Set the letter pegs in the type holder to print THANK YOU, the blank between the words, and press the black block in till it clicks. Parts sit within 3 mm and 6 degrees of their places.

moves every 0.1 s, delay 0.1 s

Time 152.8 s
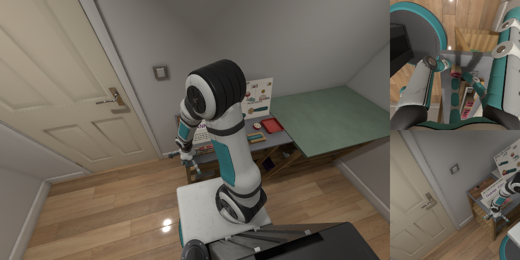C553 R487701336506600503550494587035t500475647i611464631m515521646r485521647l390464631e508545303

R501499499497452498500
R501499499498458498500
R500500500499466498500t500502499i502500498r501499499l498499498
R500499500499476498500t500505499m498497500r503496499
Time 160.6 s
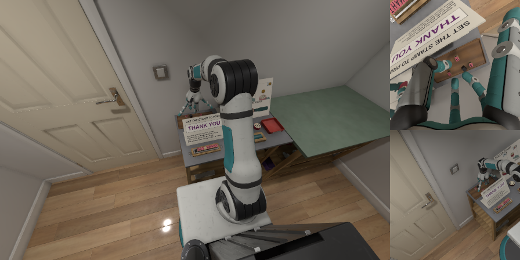C554 R494659410495600496465502593033t500476647i611464631m514520647r486520647l387463629e522551320

R497546534501505502500
R497547532501505501500
R497544528501505501500
R497539524501504500500
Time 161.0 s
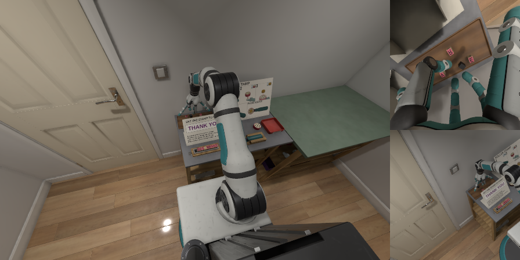C554 R492679424493600496472502596033t500476647i612463630m514520647r486520647l387463629e519568336

R498531519501503500500
R499525515501502500500
R500516510
R500509506501501501500
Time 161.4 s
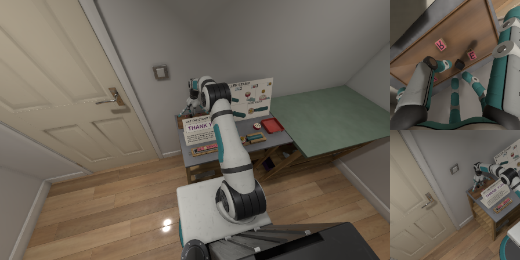C554 R491692432493600496475502597033t500476647i612463630m514520647r486520647l387463629e517583345

R500503502
hold
R501499499501500500500
hold
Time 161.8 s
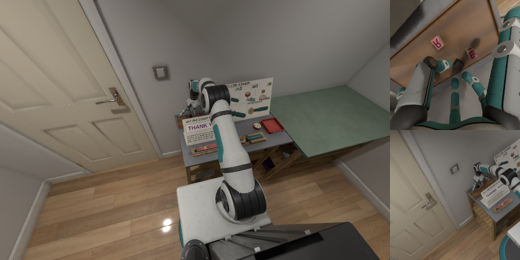C554 R491694433492600497476501597033t500476647i612463630m514520647r486520647l387463629e517586346

hold
R498501499
R496503500
R494507500500501500500
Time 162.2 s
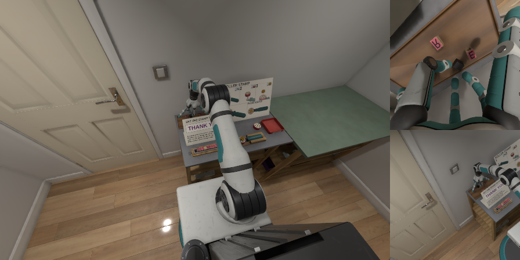C554 R490694434492600497476501597033t500476647i612463630m514520647r486520647l387463629e517586346

R494510500
R496511500
R499511500t500503500i501500499m498498500r501498500
R501507500t500506500m497495500r503495500
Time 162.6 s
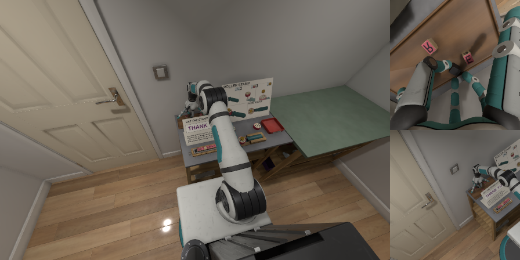C554 R488699434493600497477501597033t500476647i612463630m514520647r486520647l387463629e516589347

R501504499m497495500
Rt500505499m497495499r504495499
R501500499t500503498i501500499m498497498r502497498l502501502
Ri500500499l504501504
